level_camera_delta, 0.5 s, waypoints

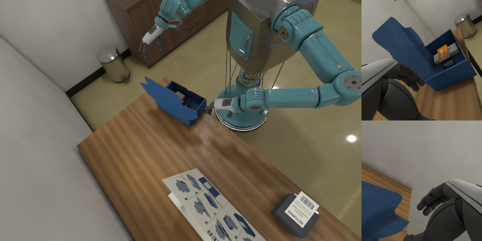R -217 623 678, -13 97 -21, -89 -21 -41, 50, tips 15 14 125, 21 79 126, 4 80 126. L 72 789 444, -13 99 4, 95 14 -29, 70, tips 15 -4 124, 21 -90 126, 4 -89 125. Base. Camera 960, -12 88 46, 99 14 0

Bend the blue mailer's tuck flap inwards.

R500500500500500500500t500500500i500501500m500500500 L500500500500500500501t500500500i500499500 B507483528
